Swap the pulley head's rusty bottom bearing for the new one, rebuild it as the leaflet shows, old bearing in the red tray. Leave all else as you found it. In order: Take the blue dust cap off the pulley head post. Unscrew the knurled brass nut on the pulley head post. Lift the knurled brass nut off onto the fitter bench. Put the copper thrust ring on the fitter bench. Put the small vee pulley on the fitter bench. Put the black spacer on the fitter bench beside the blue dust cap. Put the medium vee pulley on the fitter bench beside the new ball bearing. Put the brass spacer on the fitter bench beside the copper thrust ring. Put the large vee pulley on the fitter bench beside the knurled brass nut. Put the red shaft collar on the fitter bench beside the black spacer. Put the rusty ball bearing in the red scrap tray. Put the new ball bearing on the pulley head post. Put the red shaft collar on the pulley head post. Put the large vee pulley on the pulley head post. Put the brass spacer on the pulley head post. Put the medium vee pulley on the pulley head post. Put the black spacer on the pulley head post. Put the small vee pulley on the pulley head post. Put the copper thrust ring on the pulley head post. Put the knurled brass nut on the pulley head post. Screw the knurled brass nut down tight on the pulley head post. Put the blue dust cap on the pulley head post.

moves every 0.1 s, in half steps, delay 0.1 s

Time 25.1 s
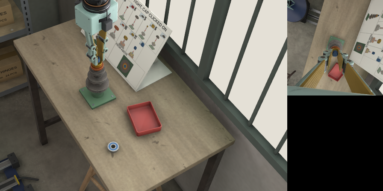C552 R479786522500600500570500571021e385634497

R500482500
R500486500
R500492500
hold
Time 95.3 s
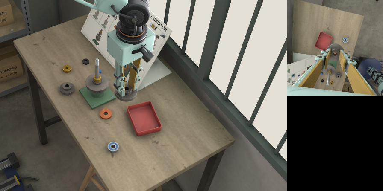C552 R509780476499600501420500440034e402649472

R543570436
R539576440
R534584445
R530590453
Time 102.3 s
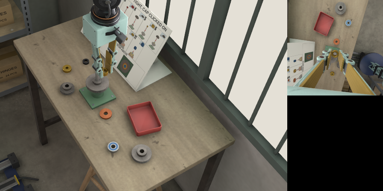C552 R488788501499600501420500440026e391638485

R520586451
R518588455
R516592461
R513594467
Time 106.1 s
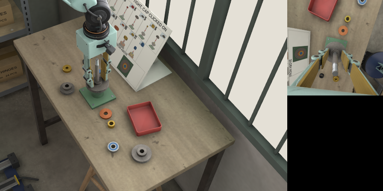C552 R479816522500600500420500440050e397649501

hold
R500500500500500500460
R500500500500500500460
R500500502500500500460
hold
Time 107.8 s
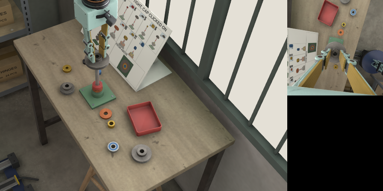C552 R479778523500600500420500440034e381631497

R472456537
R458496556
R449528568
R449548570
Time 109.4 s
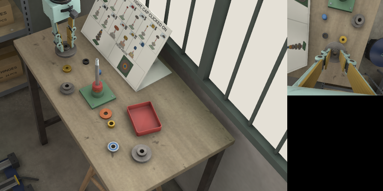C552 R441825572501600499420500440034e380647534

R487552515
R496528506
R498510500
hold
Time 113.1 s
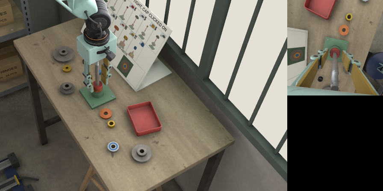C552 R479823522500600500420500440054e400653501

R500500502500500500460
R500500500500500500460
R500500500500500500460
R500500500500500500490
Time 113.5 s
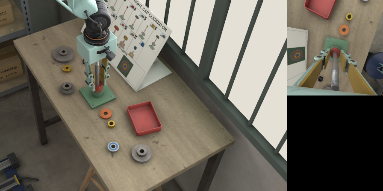C552 R479823522500600500420500440037e400653501

R500500500500500500490
R500496500500500500490
R500482500
R500458500
R500428500
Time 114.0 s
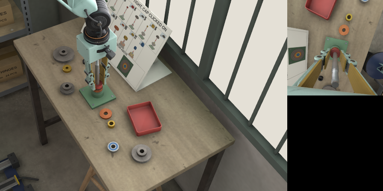C552 R479819522500600500420500440037e398650501

R500410500
R500400500
R500398500
R500398500
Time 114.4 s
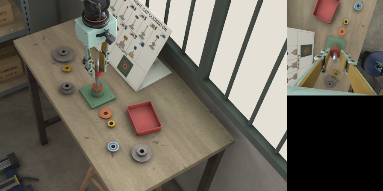C552 R479797522501600500420501440037e389639498

R500402500
R498410504
R492428510
R485468521
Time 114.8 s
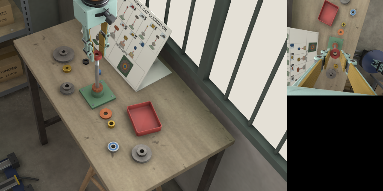C552 R478778523501600500420501440037e381631497

R477512533
R472552541
R466574545
R466586543
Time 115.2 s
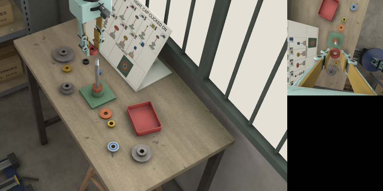C552 R472787532500600499420499440037e381633502

R468588539
R472588537
R472590535
R472590535
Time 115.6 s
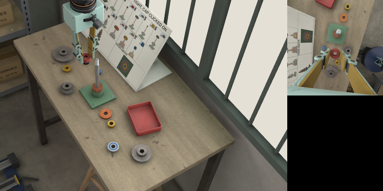C552 R465807540500600499420499440037e386640510

R475592533
R477592531
R479588527
R483576519
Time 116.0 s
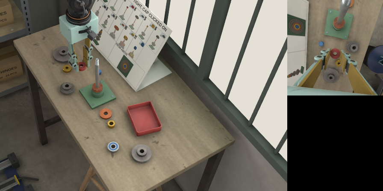C552 R460827547500600499420499440037e393651518

R489560512
R496536506
R498516502
R498504500
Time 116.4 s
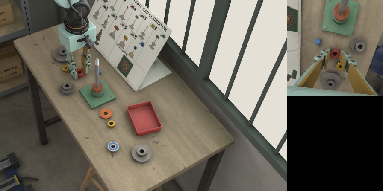C552 R459837548500600500420500440037e396656521

hold
hold
R502500500500500500517
hold
R500500500
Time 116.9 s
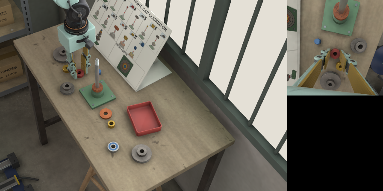C552 R459837548500600500420500440039e396656521

hold
R500500500500500500503
R500490500
R500474500
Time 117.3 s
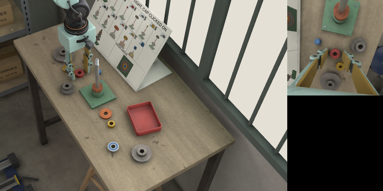C552 R459837548500600500420500440057e396656521

R511456486
R523448467
R540448448
R549456434
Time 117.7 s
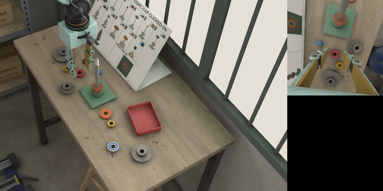C552 R462827544501600500420501440057e393650514

R557472426
R559484424
R551498432
R538512448
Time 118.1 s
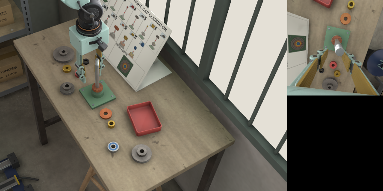C552 R475821528500600501420500440057e398651503

R523524471
R511530488
R502522498
hold
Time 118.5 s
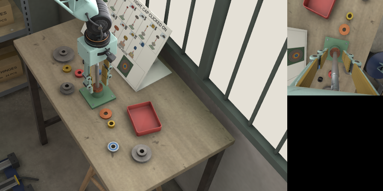C552 R479826522499600501420500440057e402655501

hold
hold
R500500502500500500460
R500500502500500500460
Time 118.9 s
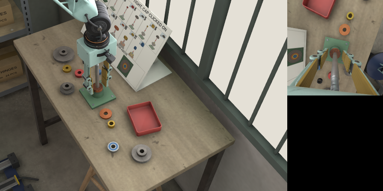C552 R479826522500600500420500440057e402655502

R500500500500500500460
R500500500500500500460
R500500500500500500460
R500500500500500500490
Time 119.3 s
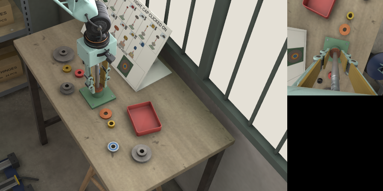C552 R479826522500600500420500440041e402655502

R500500500500500500490
R500490500500502500490
R500474500
R500444500
R500418500500498500500
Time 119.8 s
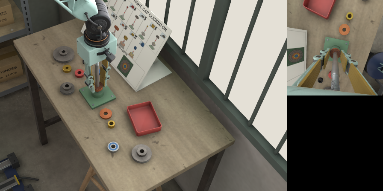C552 R479822522500600500420500440041e399651501

R500402500500496500500
R500400500500494500500
R500400500500492502500
R500400500500488502500
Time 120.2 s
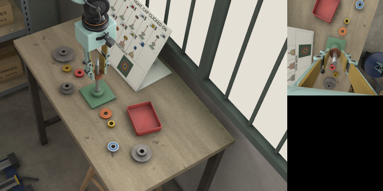C552 R479801522501600500422501437041e389639498

R502404498500486502500
R504408498500486502500
R518434489500484502500
R539466476498482502500
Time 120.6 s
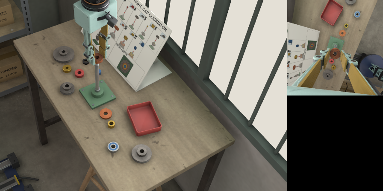C552 R480780522501600500429501429041e383632496

R558506464500480502500
R570534457500480502500
R574552451500480498500
R572562455500480496500
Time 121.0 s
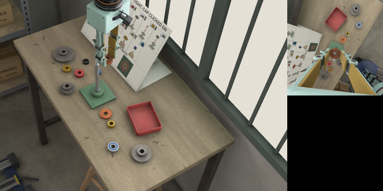C552 R491781515499600500439499421041e391639493

R568564457500480496500
R566568459498480496500
R564572459498480496500
R562574461500482494500
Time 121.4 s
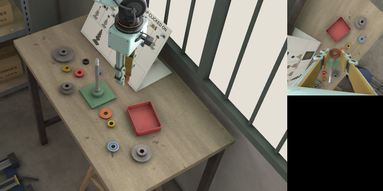C552 R506794506498600500452499412041e405655489

R560578463500484494500
R556580464500484494500
R551582468500488496500
R543584472498490496500
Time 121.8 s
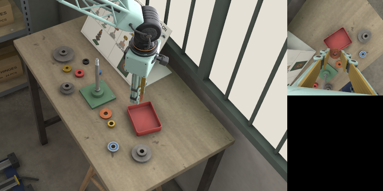C552 R520813497498600501466500406041e419677484

R531570479498492496500
R516550489500496494500
R506526496500498496500
hold
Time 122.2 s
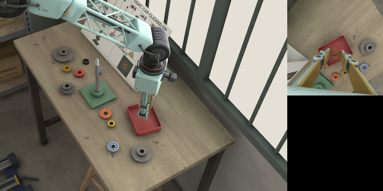C552 R526826493499600500470500404041e423686482

hold
hold
R500512500
R500526500
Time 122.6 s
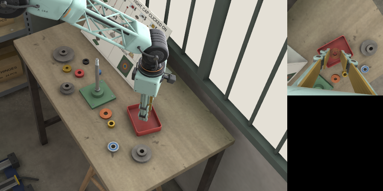C552 R526827493500600500471500404041e423686483

R500538500
R500538500500500498500
R500528500
R500514500
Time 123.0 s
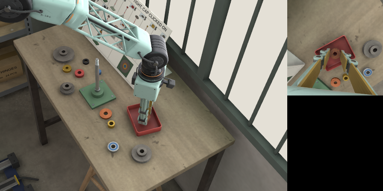C552 R526835493500600500471500404041e425690483

R500504500
hold
hold
R500500500500500500511
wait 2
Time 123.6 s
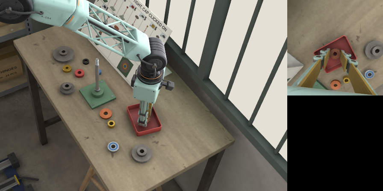C552 R526836493500600500471500404042e425690483

hold
hold
hold
R500494502
R500480502
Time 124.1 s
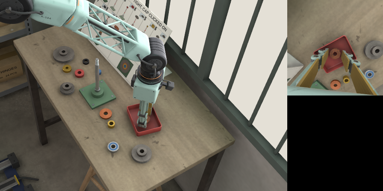C552 R526835493500600500471500404052e425690483

R498464498500504500510
R494454492500510500500
R481456477500518502500
R460466456500524502500
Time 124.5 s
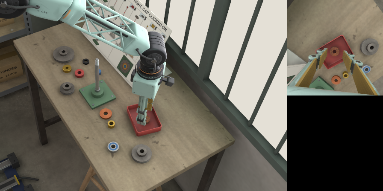C552 R524827491500600500463500407062e422683481

R447482440500528500500
R439494431500530500500
R439506431500528502500
R437512431500528504500
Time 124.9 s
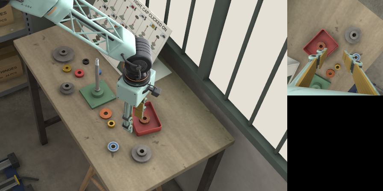C552 R511825476502600500444501417062e416669473

R439516433500530504500
R443522435500530502500
R454528450498528504500
R473526469498528504500
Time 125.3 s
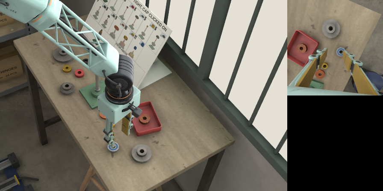C552 R500829464502600501428502430062e413664466

R489518487498522502500
R496508496
hold
hold
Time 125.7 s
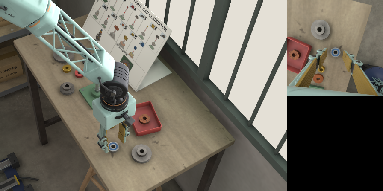C552 R498832461501600500420501440062e413665463

R500500500500500502500
hold
R502500500
R500504500
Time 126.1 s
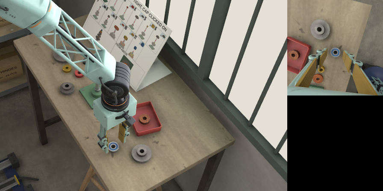C552 R498832461500600500420500440062e413665463

R498514498
R498520498
R500522500
R500516500
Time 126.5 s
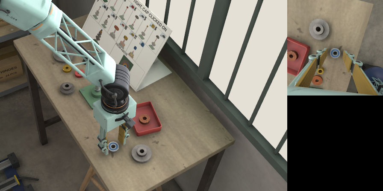C552 R497836461500600500420500440062e415667463

hold
hold
R500500500500500500460
R500500500500500500460
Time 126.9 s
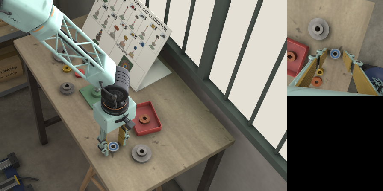C552 R497837461500600500420500440062e415668463

R500500500500500500460
R500500500500500500460
R500500500500500500460
R500500500500500500490
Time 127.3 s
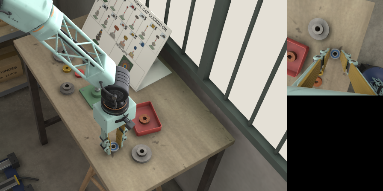C552 R497837461500600500420500440041e415668463

R500498500500500500490
R500486500500500500490
R498468504
R493444520
R490428536
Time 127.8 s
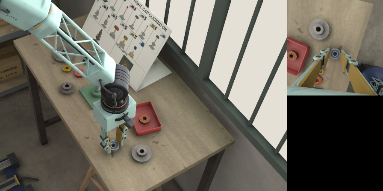C552 R497832461500600500420500440041e412663464

R486420549
R484422557
R481426563
R481430567
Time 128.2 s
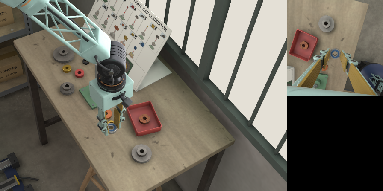C552 R494815473501600500420501440041e403651472

R481434569
R481434569
R479434571
R481436573
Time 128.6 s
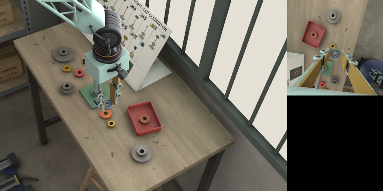C552 R489800488501600499420500440041e395641481

R479440575
R479442577
R479446579
R479450581
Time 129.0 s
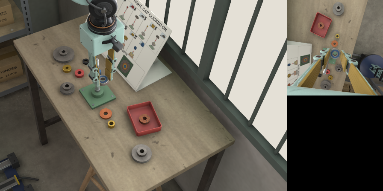C552 R484786505501600499420500440041e387635489

R479464577
R481480569
R486502545
R493516520
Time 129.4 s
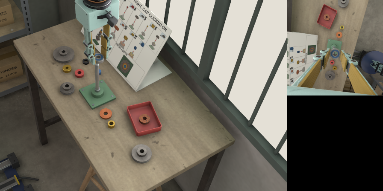C552 R480780521500600499420500440041e383633497

R500514506
R500504500
hold
hold
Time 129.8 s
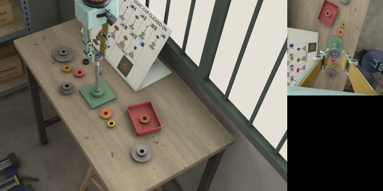C552 R479782522500600500420500440041e383633497

R500508500
R500516502
R500524502
R500530500
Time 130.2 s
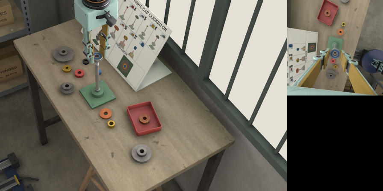C552 R479785523500600500420500440041e385635497

R502544500
R500560500
R500576500
R500592500
